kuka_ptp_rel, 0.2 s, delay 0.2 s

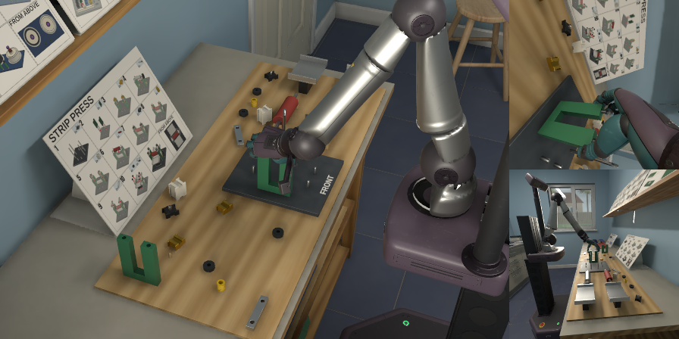R joints -7 18 13 129 -91 45 82, 458 -16 137, 0 -62 -78, 100 0 -1, 83, tips 15 -1 124, 21 97 125, 4 97 125, -12 91 122, -27 92 108. Torso joints 654. Base. Camera 15 1202 1237, 28 -70 -66, -93 -38 0

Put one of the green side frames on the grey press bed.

PTP_REL {A1 -0.10, A2 0.31, A3 0.01, A4 -0.06, A5 -0.18, A6 0.11, A7 0.32}
GRIP(67.9)
SET_thumb({thumb_x 1.2, thumb_y -11.9, thumb_z -0.4})
SET_index({index_x 0.9, index_y 8.1, index_z -1.1})
SET_middle({middle_x 0.2, middle_y 3.9, middle_z 0.0})
